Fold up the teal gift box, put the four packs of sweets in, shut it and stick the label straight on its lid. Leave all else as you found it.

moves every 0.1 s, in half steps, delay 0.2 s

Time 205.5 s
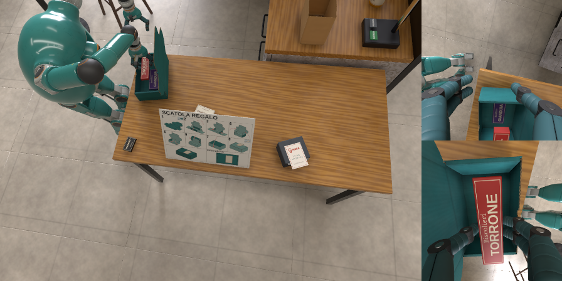C571 R387806455500600500400500496036t500471645i512524646m488525646e368719388 L375802508500600500600500505066t500542646i512459647m488459647e350731577

R518558503
R512568503
R504574500e519532518
R500574500
R500562500
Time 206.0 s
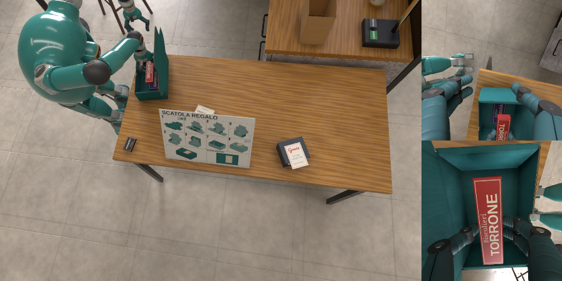C571 R390817455500600500400500496036t500471645i512524646m488525646e372726391 L375802508500600500600500505066t500542646i512459647m488459647e350731577

R500548500
R500534500
R500520500
R500510500
hold
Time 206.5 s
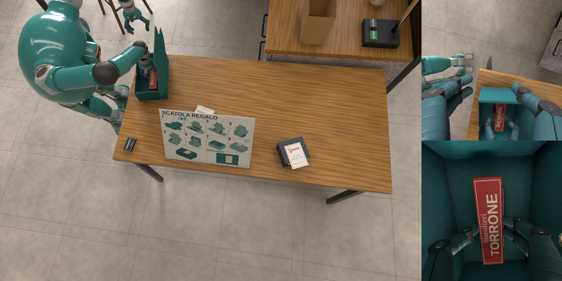C571 R391833455500600500400500496036t500471645i512524646m488525646e376733395 L375802508500600500600500505066t500542646i512459647m488459647e350731577

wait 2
Rt500506499i500495499m500495499
Rt500499500i500499500m500499500
Rt500499500i500502500m500502500
Rt500498500i500503500m500503500
Rt500497500i500504500m500504500
Rt500492500i500509500m500509500
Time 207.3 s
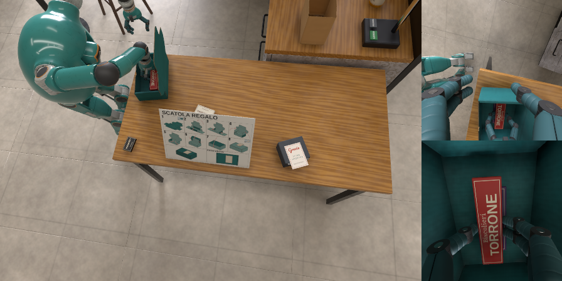C571 R391834455500600500400500496039t500469645i512525647m488526646e376734395 L375802508500600500600500505066t500542646i512459647m488459647e350731577

Rt500485500i500517500m500517500
Rt500479500i500523500m500523500
Rt500483500i500520500m500520500
hold
hold
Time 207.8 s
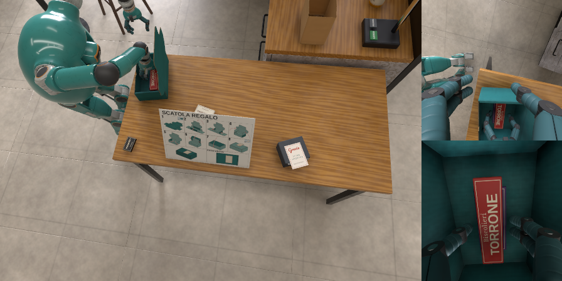C571 R391834455500600500400500496079t500450646i512546647m488547647e376734395 L375802508500600500600500505066t500542646i512459647m488459647e350731577

hold
hold
hold
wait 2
R500484500
R500458500
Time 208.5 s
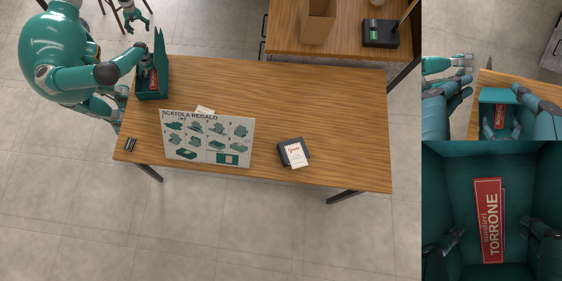C571 R391834455500600500400500496093t500444646i512555647m488555647e376734395 L375802508500600500600500505066t500542646i512459647m488459647e350731577

R499428497
R498406493500498500500
R494398478498494499500e467444463
R488402459498490499500e457444451
R482412441498488499500
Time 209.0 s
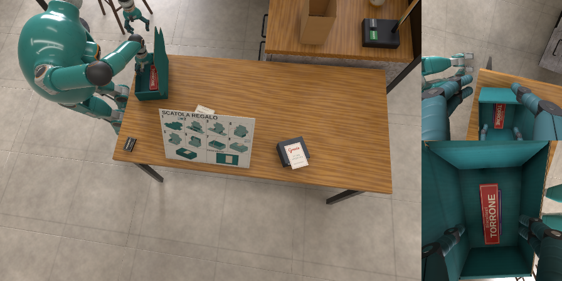C571 R390817454500600500400500495093t500444646i512555647m488555647e373727391 L375802508500600500600500505066t500542646i512459647m488459647e350731577

R476426426496486500500
R478422420496482499500
R478432414496480499500
R491434415496478499500
R510436416494474498500e447496438
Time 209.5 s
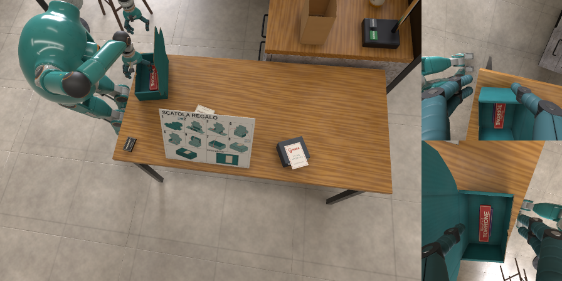C571 R384792433503600498402502479093t500444646i512555647m488555647e356715368 L375802508500600500600500505066t500542646i512459647m488459647e350732577

R533442416493470497500e458500453
R552450422493468497500e471506465
R565460427493466497500e485512477
R575460431493464497500e494510487
R584470441493462495500e508508501
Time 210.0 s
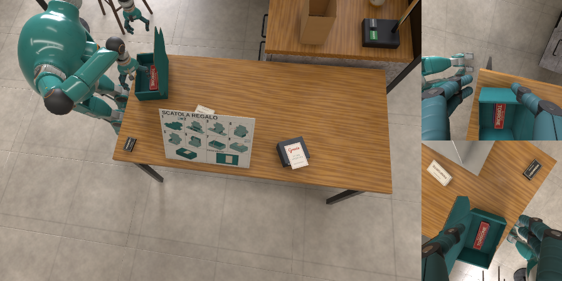C571 R392779413507600494411504455093t500444646i512555647m488555647e346715356 L375802508500600500600500505066t500542646i512459647m488459647e350731577

R596488458491460494500e526508517
R603504478491460494500e543512532
R609516496493462495500e551514544
R608530504493466495500
R607536508494468493500
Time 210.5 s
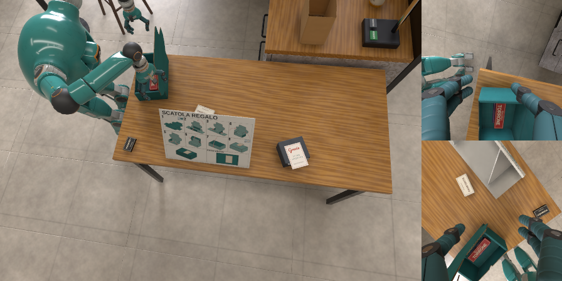C571 R418774401514599491432503427093t500444646i512555647m488555647e350718358 L375802508500600500600500505066t500542646i512459647m488459647e350731577

R596550508496472494500
R586570506495476496500
R575586506497482497500 L500500500
R564594506500488496500
R558598506500492496500
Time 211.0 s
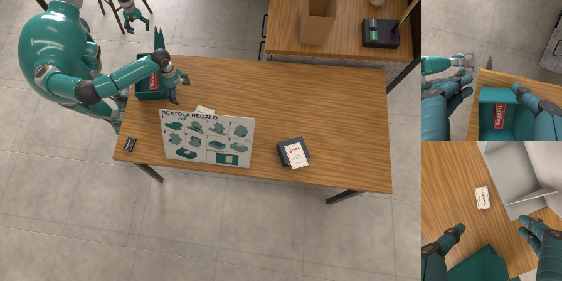C571 R444788402519598490453500412093t500444646i512555647m488555647e366727371 L375802508500600500600500505066t500542646i512459647m488459647e350731577

R558598506499492497500
R552588505499492497500
R542574504499494497500
R529548503499496497500
R512520503
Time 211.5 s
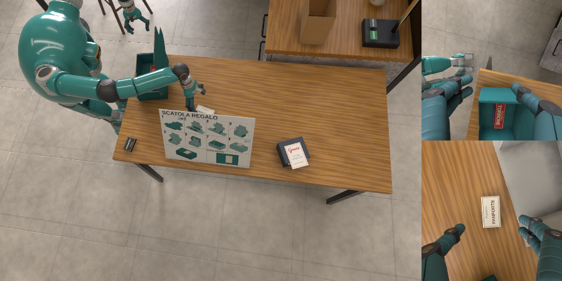C571 R459813402522597491460500408093t500444646i512555647m488555647e376745382 L375802508500600500600500505066t500542646i512459647m488459647e350731577

hold
hold
hold
R503520497t500506500i500496500m500495500
R505540493
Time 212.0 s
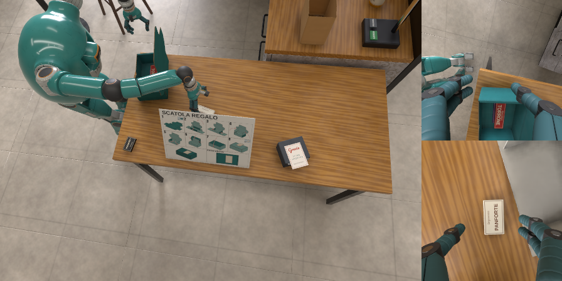C571 R462817403523597491461500408093t500444646i512555647m488555647e378750386 L375802508500600500600500505066t500542646i512459647m488459647e350731577

R503558493i500496500m500495500
R505560493i500496500m500495500
R502560494i500496500m500495500
R503550499t500501500i500495500m500495500
R500538500t500503500i500495500m500495500
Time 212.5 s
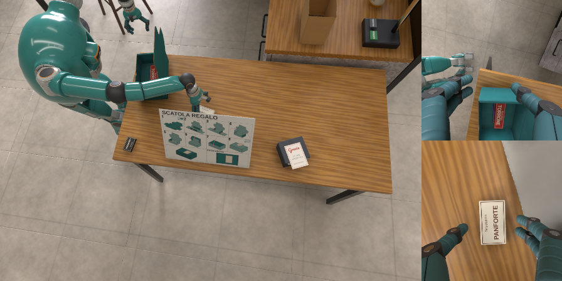C571 R463829401522597490461500408082t500450646i512549647m488548647e379757387 L375802508500600500600500505066t500542646i512459647m488459647e350731577

R500528500t500504500i500495500m500495500
R500516500i500495500m500495500
Rt500503500i500495500m500495500
Rt500503500i500495500m500495500
Rt500503500i500495500m500495500
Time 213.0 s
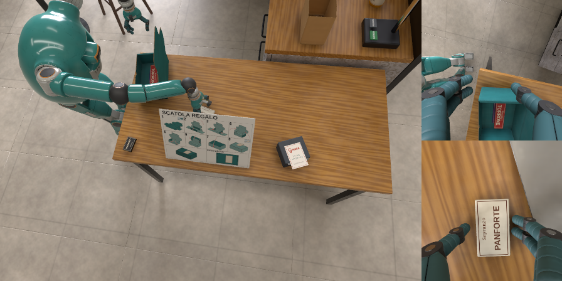C571 R463837401523597490461500408071t500454646i512542647m488542646e380762389 L375802508500600500600500505066t500542646i512459647m488459647e350731577

Rt500505500i500495500m500495500
Rt500505500i500495500
Rt500505500i500495500
Rt500505500i500495500m500500501
Rt500505500i500495500
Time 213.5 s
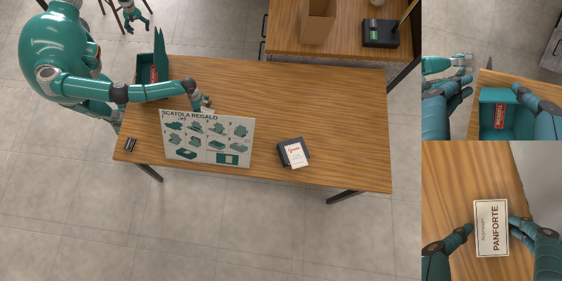C571 R463837401522597490461499408062t500459646i512536647m488541646e380762389 L375802508500600500600500505066t500542646i512459647m488459647e350731577

Rt500501500i500499500m500499501
Rt500505499i500495499m500493500
Rt500510498i500491498m500489499
Rt500513498i500489498m500487499
Rt500512498i500488498m500490499
Rt500514498i500484497m500493500
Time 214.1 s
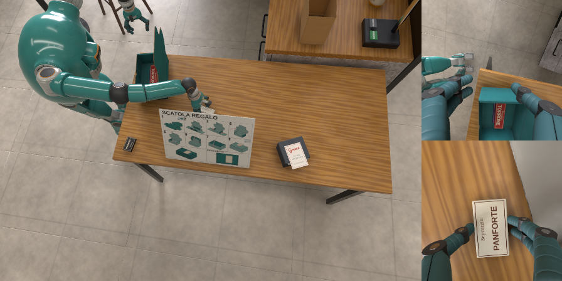C571 R463837401522597490461499408057t500463645i512534647m488540646e380762389 L375802508500600500600500505066t500542646i512459647m488459647e350731577

hold
R500498500
R500474500t500513497m500493499
R500444500e497458492
R496412500
R487396499500502500500
R474394500500506500500
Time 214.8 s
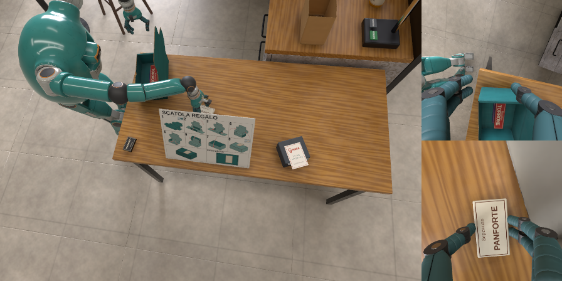C571 R463829401523597490461500408052t500465645i512534647m488535646e379754387 L375802508500600500600500505066t500542646i512459647m488459647e350731577

R463396501500506500500
R452402501499506502500
R447404503499508502500
R445404504500510500500
R440406504500510500500
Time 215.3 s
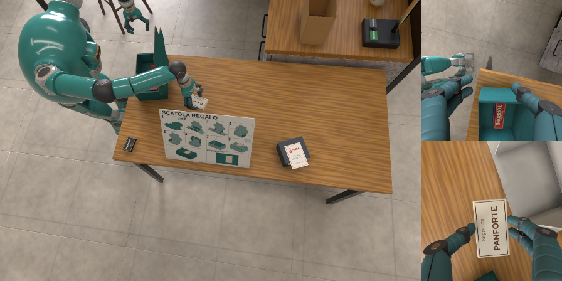C571 R453801401522597489457500410052t500465645i512534647m488535646e372735377 L375802508500600500600500505066t500542646i512459647m488459647e350731577

R430416503501514503500
R421428499501518503500e451446466
R409444496500524500500
R401460495498530499500
R396472496499532502500
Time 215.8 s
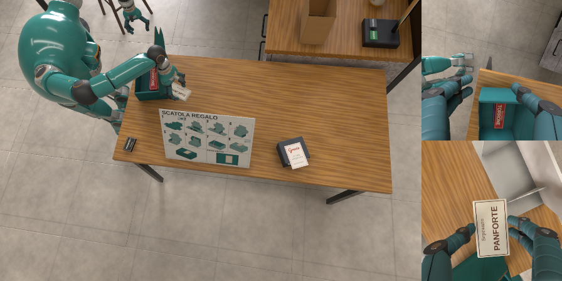C571 R434779402521597487445501417052t500465645i512534647m488535646e359720366 L375802508500600500600500505066t500542646i512459647m488459647e350731577

R395478499499534502500
R394488512499536502500
R399502527500538500500e470480488
R409518546500538500500e488478508
R419532563499536502500
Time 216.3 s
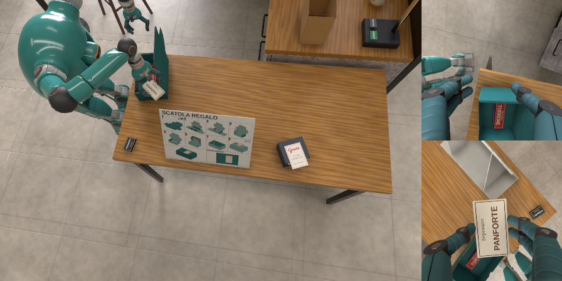C571 R405773403516597481422501438052t500465645i512534647m488535646e347715357 L375802508500600500600500505066t500542646i512459647m488459647e350731577

R428540573499536502500
R436544576500536500500
R451548582500532500500
R468554586502528501500e546490580
R491558589502526501500e550498591
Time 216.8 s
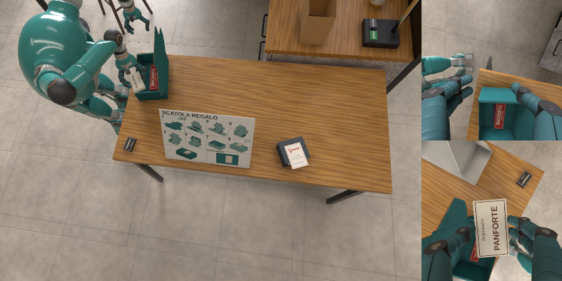C571 R386781418509597477407501464052t500465645i512534647m488535646e351711365 L375802508500600500600500505066t500542646i512459647m488459647e350731577

R508558589500522500500
R516560590500520500500
R517558586503518499500
R516550575503514499500
R512538556501510498500
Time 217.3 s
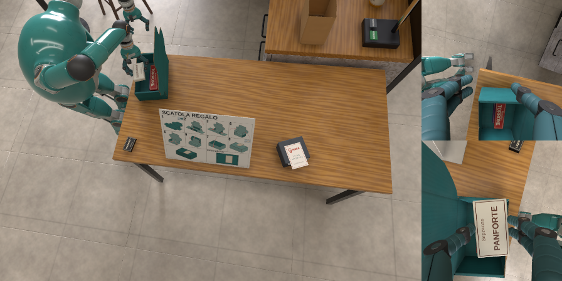C571 R384797443503597475401500487052t500465645i512534647m488535646e364712390 L375802508500600500600500505066t500542646i512459647m488459647e350731577

R507520531501506498500
R503506510
hold
hold
R511518500
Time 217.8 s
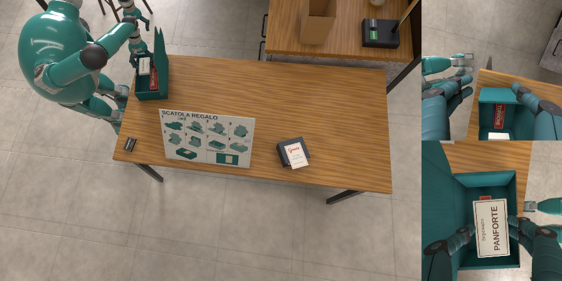C571 R386806455501597476400500496052t500465645i512534647m488535646e370718404 L375802508500600500600500505066t500542646i512459647m488459647e350731577

R521542502
R518568503e520534521
R512580503500498500500
R506574500
R502558501
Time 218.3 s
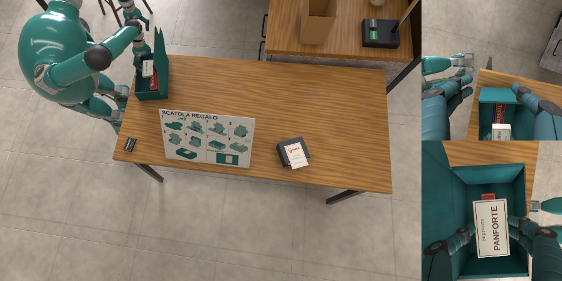C571 R390817456501597476400500495052t500465645i512534647m488535646e374726407 L375802508500600500600500505066t500542646i512459647m488459647e350732577

R500544500
R500528500
R500512500
hold
hold
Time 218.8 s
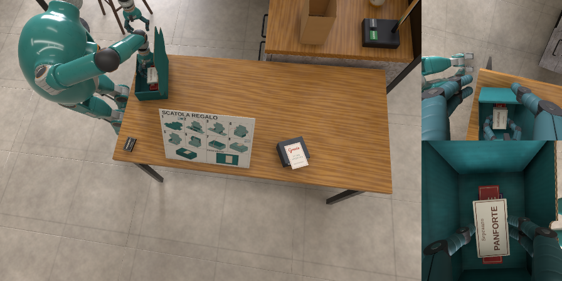C571 R390829456501597476400500495052t500465645i512534647m488535646e376731409 L375802508500600500600500505066t500542646i512459647m488459647e350731577

hold
Rt500507499i500492499m500497500
Rt500501500i500499500m500499500
Rt500499500i500501500m500502500
Rt500498500i500503500m500503500
Rt500497500i500504500m500504500
Rt500492500i500509500m500508500
Rt500487500i500513500m500512500
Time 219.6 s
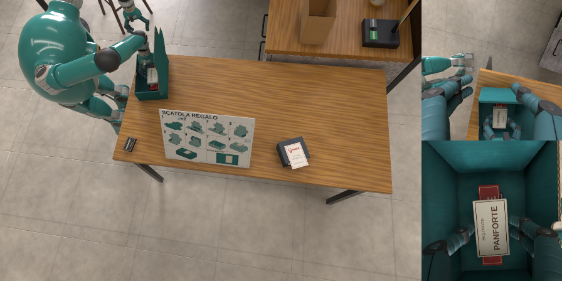C571 R390830456502597476400500495057t500463646i512536647m488537646e376732409 L375802508500600500600500505066t500542646i512459647m488459647e350731577

hold
hold
hold
hold
hold
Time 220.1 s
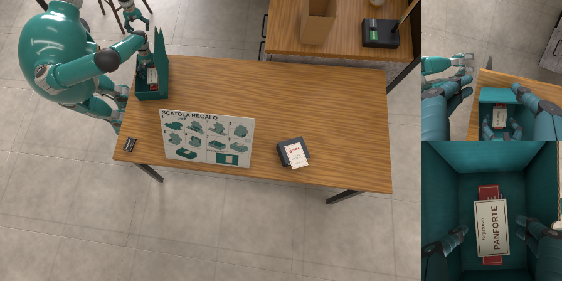C571 R390829456502597476400500495083t500449646i512549647m488549646e376732409 L375802508500600500600500505066t500542646i512459647m488459647e350731577

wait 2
R500480500504500501500
R500444500508500501500
R501418498513500501500
R499412497514500501500
R497432486511502500500
R491466464506504500500e479472451
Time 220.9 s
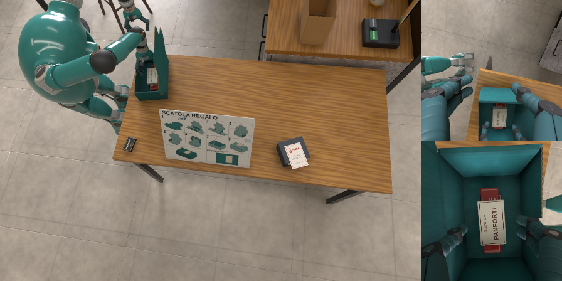C571 R390819456501598481400500495083t500449646i512550647m488550646e374726403 L375802508500600500600500505066t500542646i512459647m488459647e350731577

R482490437504506501500
R478496414504508501500
R474496402504510500500
R472496401503510499500
R472496403503510499500
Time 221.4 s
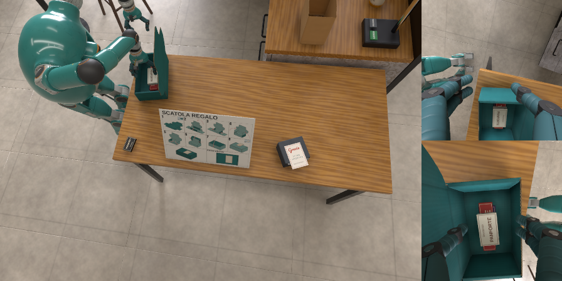C571 R386809440500599489400500500083t500449646i512550647m488550646e365719380 L375802508500600500600500505066t500542646i512459647m488459647e350731577

R474496402504510501500e439504403
R474496402504510501500e432508406
R474496402504510500500e425516412
R472498401503510499500
R472496403502510501500
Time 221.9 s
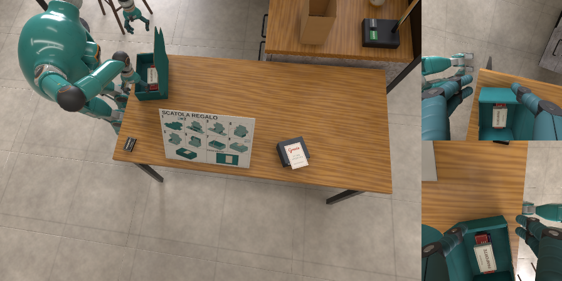C571 R380808416500600493400501508083t500449646i512550647m488550646e352720358 L375802508500600500600500505066t500542646i512459647m488459647e350731577

R474496404504510501500
R476496402504510500500
R474498402503510499500
R474502404502510501500
R475514406502510501500
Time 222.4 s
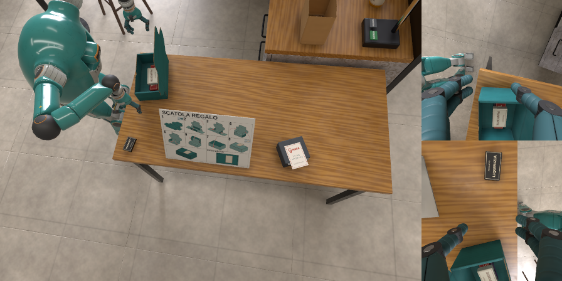C571 R373808389500600497402501518083t500449646i512550647m488550646e327730335 L375802508500600500600500505066t500542646i512459647m488459647e350731577

R477532411502510501500
R480542425503508499500
R485546445503506499500
R492534467
R496516488
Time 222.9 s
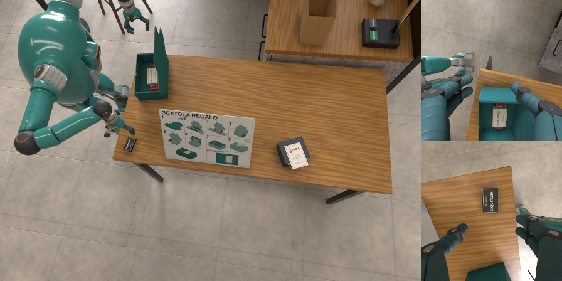C571 R366815363500600500404500527083t500449646i512550647m488550646e301744327 L375802508500600500600500505066t500542646i512459647m488459647e350731577

hold
hold
hold
R501520498t500506500i500496499m500495500
R503540497
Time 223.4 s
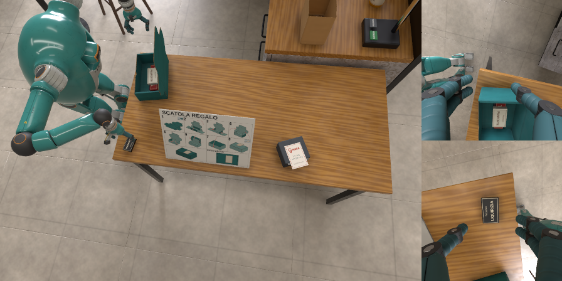C571 R365818360500600500404500528083t500449646i512550647m488550646e300745327 L375802508500600500600500505066t500542646i512459647m488459647e350731577

R504556495i500496500m500494500
R504562495500498500500i500495500m500495500
R501560496i500495500m500495500
R500550500t500502500i500495500m500495500
R500540500t500503500i500495500m500495500
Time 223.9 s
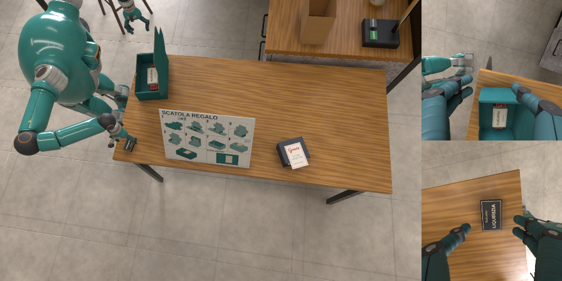C571 R366831359500600500404500527071t500455646i512544647m488543646e306742327 L375802508500600500600500505066t500542646i512459647m488459647e350731577

R500528500t500504500i500495500m500495500
R498516499t500505500i500495500m500495500
Rt500505500i500495500m500495500
Rt500505500i500495500
Rt500505500i500495500m500495500
